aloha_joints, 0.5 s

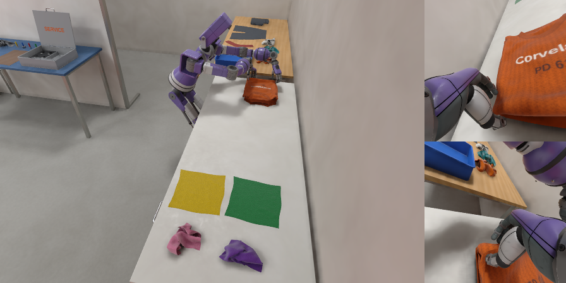R joints 111 -12 -91 75 -114 54 -156, 437 289 876, 0 0 -100, 38 93 0, 32, tips 15 22 124, 21 69 126, 4 70 126, -13 64 121. L joints 100 44 -56 49 94 -69 -51, 658 337 876, 0 0 -100, -70 72 0, 50, tips 15 -14 125, 21 -79 125, 4 -79 125, -13 -80 122. Torso joints 371. Base. Camera 920 -1853 1956, -28 70 -66, 92 39 2
[1.745, 0.770, -0.984, 0.852, 1.645, -1.203, -0.885, 0.52, 0.015, -0.014, 0.125, 0.021, -0.079, 0.125, 0.004, -0.079, 0.125, -0.013, -0.080, 0.122, 1.938, -0.210, -1.586, 1.317, -1.985, 0.951, -2.715, 0.34, 0.015, 0.022, 0.124, 0.021, 0.069, 0.126, 0.004, 0.070, 0.126, -0.013, 0.064, 0.121, 0.371, 0.000, 0.000, 0.000]

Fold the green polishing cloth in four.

[1.789, 0.837, -0.976, 1.009, 1.597, -1.232, -0.683, 0.52, 0.015, -0.014, 0.125, 0.021, -0.079, 0.125, 0.004, -0.080, 0.125, -0.013, -0.079, 0.122, 2.029, -0.199, -1.536, 1.408, -1.995, 1.052, -2.550, 0.50, 0.015, 0.014, 0.124, 0.021, 0.079, 0.126, 0.004, 0.080, 0.126, -0.013, 0.078, 0.122, 0.371, 0.000, 0.000, 0.000]
